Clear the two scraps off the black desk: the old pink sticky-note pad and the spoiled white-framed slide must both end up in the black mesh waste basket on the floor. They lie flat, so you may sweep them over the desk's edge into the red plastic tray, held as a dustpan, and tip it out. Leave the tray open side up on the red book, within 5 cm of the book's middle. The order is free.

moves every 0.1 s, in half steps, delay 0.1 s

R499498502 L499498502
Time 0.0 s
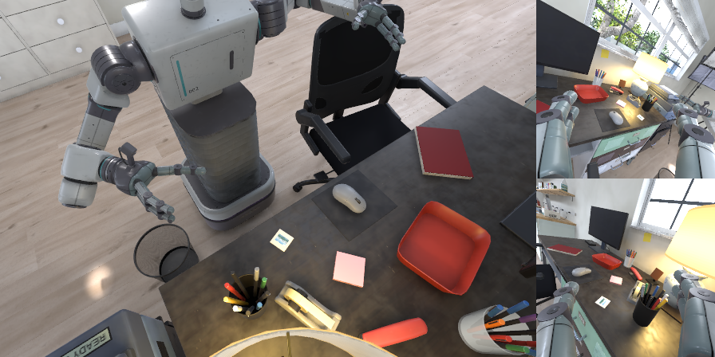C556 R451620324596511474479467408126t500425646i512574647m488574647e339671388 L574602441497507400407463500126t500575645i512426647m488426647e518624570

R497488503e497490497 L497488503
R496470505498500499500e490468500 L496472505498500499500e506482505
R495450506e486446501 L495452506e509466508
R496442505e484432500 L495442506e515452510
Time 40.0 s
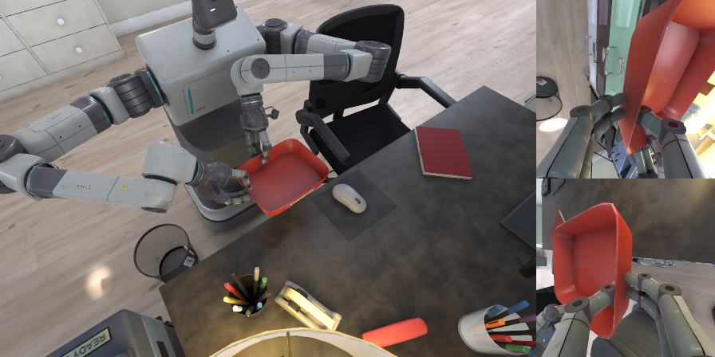C556 R480651341561577516441558444000t500490645i512506646m488506646e350611339 L490652370512579441557445439000t500510645i512493647m488494646e570617435

Rt500506497i500496498m500497499 Lt500478488i500518491m500516492
R499494502t500499500i500501500m500501500 Li500518491
R499492502t500499500i500501500m500501500
R499490502t500499500i500502500m500502500 Lm500514493
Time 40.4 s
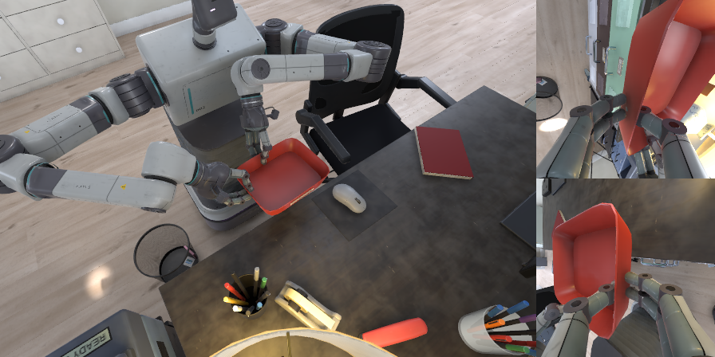C556 R480651341561577517442558444003t500487646i512507646m488507646e350611339 L490652370512580441557445438000t500509645i512494646m488494645e570617435

R497482500t500499499i500502500m500503500
R493470499t500495499i500507500m500508500
R487452497t500488499i500512500m500513500
R479438494t500485500i500517500m500517500 L503496503498498499500
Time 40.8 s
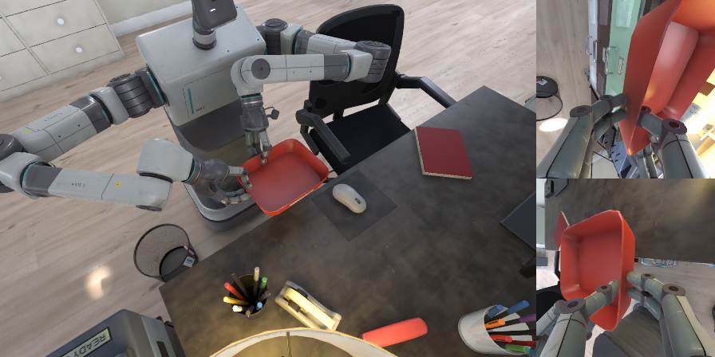C556 R478644340562577517442559444019t500480645i512516646m488516646e349610340 L490652370512580441557445438000t500509645i512494646m488494645e570617435

R468438489t500483500i500519500m500518500 L518494500498492499500
R455446486t500483500i500519500m500519500 L541494497500484500500
R436458484t500489500i500514500 L570494493500474500500e522498536
R426470483 L594494489500466500500e526498544
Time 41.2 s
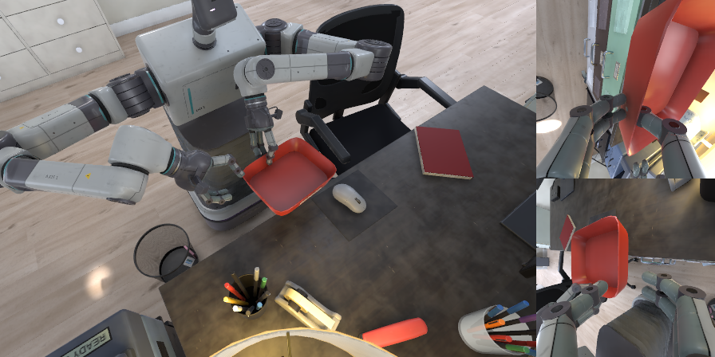C556 R467634337562577517442559444057t500462645i512536646m488536646e343611344 L500652368520580443565446447000t500509645i512494646m488494645e572617439

R436480487 L612494486500458500500e526500547
R456488490 L622496486501454498500
R480492496 L627494487501452498500
L627494490500452500500
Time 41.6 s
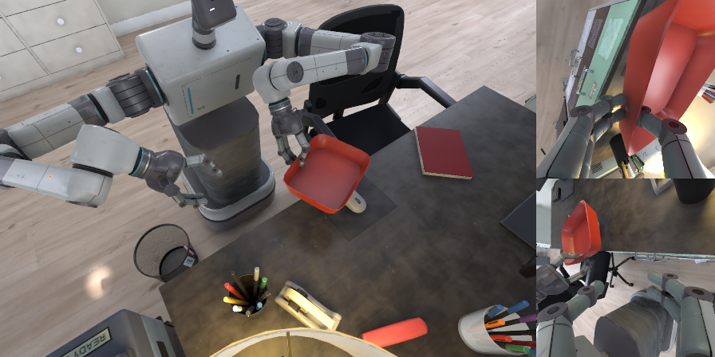C556 R459632334562577517442559444059t500461645i512538646m488538646e336615348 L522652366535581452577447466000t500509645i512494646m488494645e577617448

L632496494498450499500
L631498498500450497500
L631500504500452497500e510500532
L630502508500452500500e510500532
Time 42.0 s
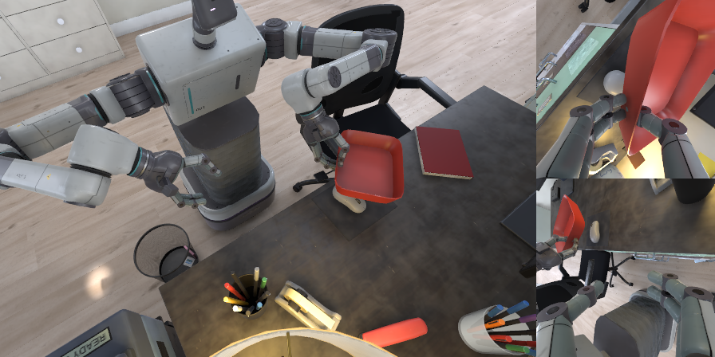C556 R459632335561577517442559444059t500461645i512538646m488538646e336615349 L550652365549581467584447495000t500509645i512494646m488494645e581618456

L629502513498454499500e508502528
L628506517500454497500e508506522
R499496502 L627508521501454498500e506506521
L631508527501452498500
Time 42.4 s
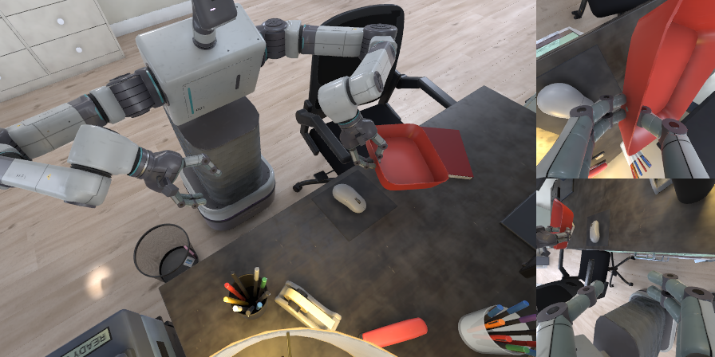C556 R459632334561577517442559444059t500461645i512538646m488538646e336615349 L580654369557581488581447526000t500509645i512494646m488494645e582619462

L625508530498454499500
L624510534500456497500
R500498503 L626510536500456497500
L624512534500456497500t500479488m500513494
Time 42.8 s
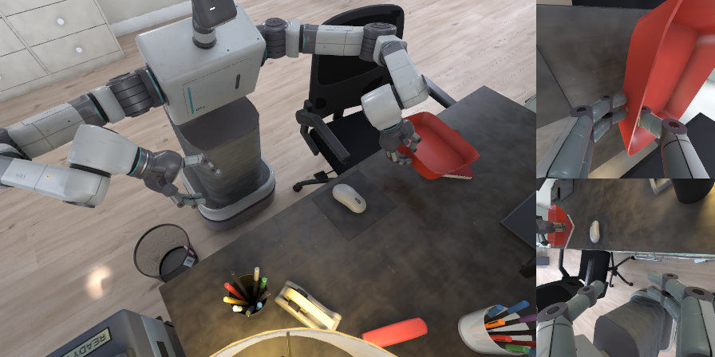C556 R459632335561577517442559444059t500461645i512538646m488538646e336615349 L606657376558581506568447550000t500509645i512494646m488494645e583620466

L624512534501456498500
L611512531501462498500
L588522525500470497500
L562536519500478497500
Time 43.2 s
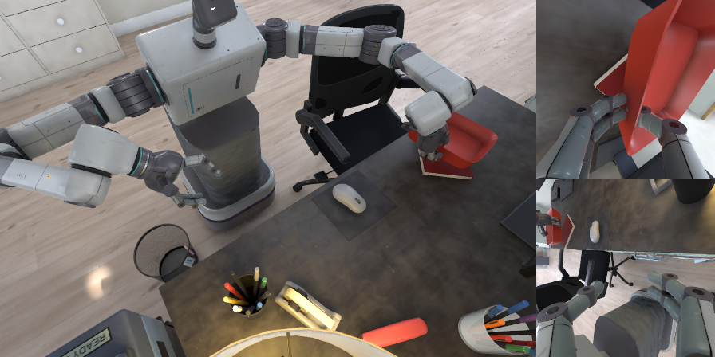C556 R459632335561577517442558444059t500461645i512538646m488538646e336615349 L628662382555581521553447566000t500509645i512494646m488494645e583622464

L531548510
L510550503498496499500e498516490
L499544502e499514492
L496530502e498512490
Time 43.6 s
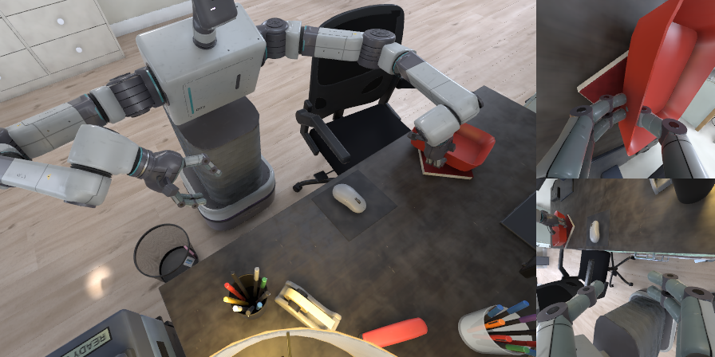C556 R459632335561577517442558444059t500461645i512538646m488538646e336615349 L630671383554581523551447568000t500509645i512494646m488494645e583625463

L497516500501502498500e498508490
hold
hold
hold
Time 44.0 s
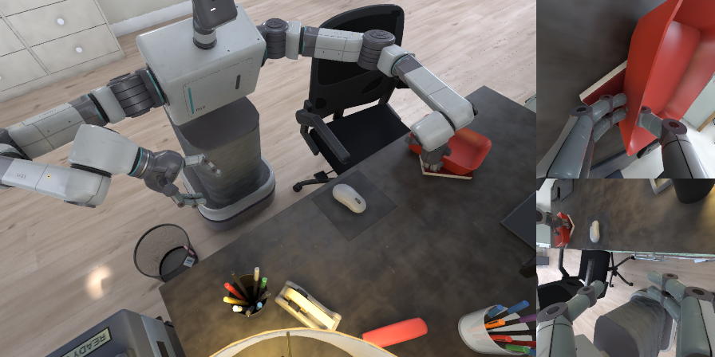C556 R459632335561577517442559444059t500461645i512538646m488538646e336615349 L630674382554581522551447567000t500509645i512494646m488494646e583625463

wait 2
Lt500489494i500509496m500507497
L499494502t500499500i500501500m500501500
Lt500501500i500499500m500499500
L497490500t500501500i500498500m500498500
L496482499t500501499i500498499m500498499
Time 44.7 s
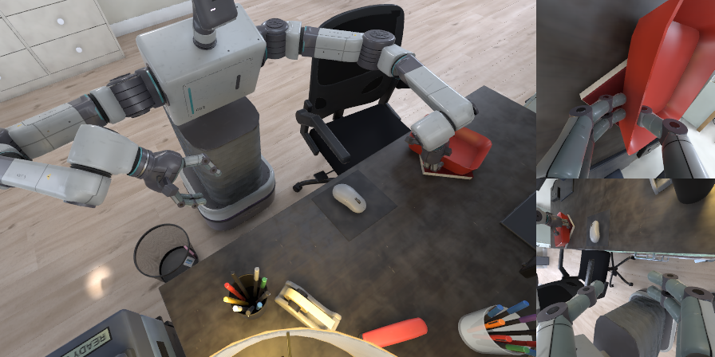C556 R459632335561577517442559444059t500461645i512538646m488538646e336615349 L630673382555581523551447567003t500512646i512492647m488492646e583625463

L493470496t500502499i500498499m500497499
L488454493t500509500i500490500m500491500
L486440489t500514500i500485500m500485501
L486432489t500518500i500481500m500481501
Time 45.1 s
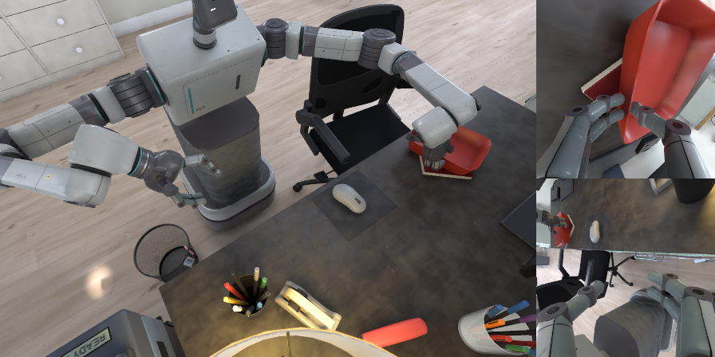C556 R459632335561577517442559444059t500461645i512538646m488538646e336615349 L629667381555581523551447567013t500517645i512486646m488487645e582622461

L489430491t500518500i500481500m500480501
L494424495t500514500i500484500m500483500
L496420499
L499432502
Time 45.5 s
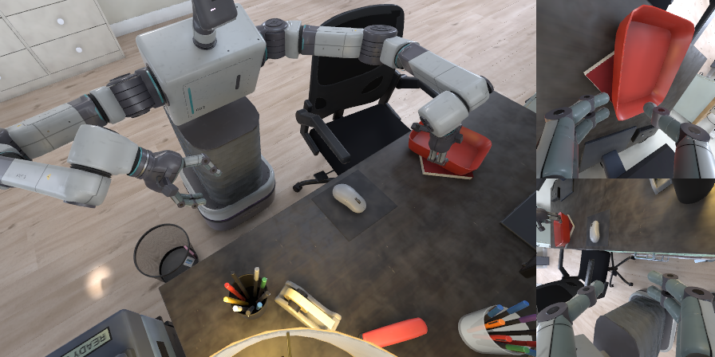C556 R459632335561577517442559444059t500461645i512538646m488538646e336615349 L627652379555581522551447567054t500537645i512466646m488465646e581616459

L500452503m500498500
L500474503
hold
hold
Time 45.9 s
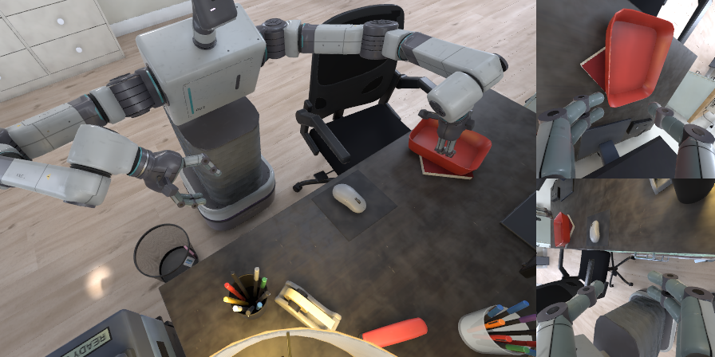C556 R459632335561577517442559444059t500461645i512538646m488538646e336615349 L627644379555581523551447567059t500539645i512463646m488462646e581614458

hold
L499496502
hold
hold
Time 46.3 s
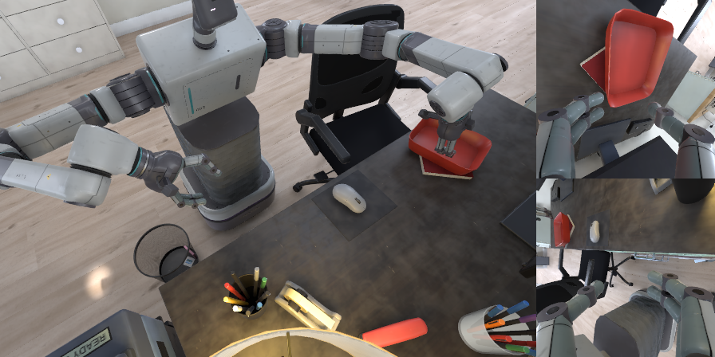C556 R459632335561577517442559444059t500461645i512538646m488538646e336615349 L627644379555581523551446567059t500539645i512463646m488462646e581614458

hold
hold
hold
hold
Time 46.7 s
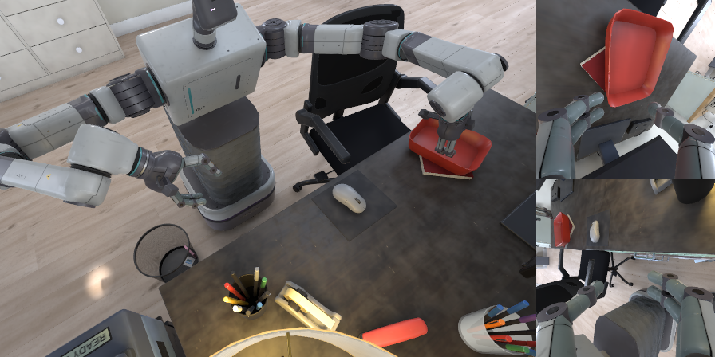C556 R459632335561577517442559444059t500461645i512538646m488538646e336615349 L627644379555581523551446567059t500539645i512463646m488462646e581614458

done
